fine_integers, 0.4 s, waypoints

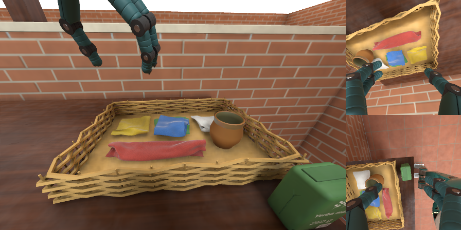R 311 -249 274, 1 0 -100, -100 -4 -1, 89, tips 0 -54 146, 12 52 147, -12 52 147. L 417 90 253, 37 -8 -93, 28 96 3, 90, tips 0 54 146, 12 -53 146, -12 -53 147. Base. Head 0 29. Camera 199 0 263, 88 0 -48, 0 -100 0
31130,-24904,27426,-22581,21712,-71,8933,0,-5403,14567,1152,5241,14658,-1152,5239,14687,41736,8965,25262,3916,27273,-392,8986,0,5410,14571,1151,-5283,14643,-1152,-5290,14675,0,0,0,-6,5004

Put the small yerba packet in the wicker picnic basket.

31123,-24901,27430,-22586,21716,-79,8963,0,-5384,14561,1151,5232,14652,-1151,5230,14681,41750,12849,25388,3684,27634,-237,9020,0,5364,14530,1151,-5350,14657,-1151,-5333,14671,25,19,-1,-6,4999
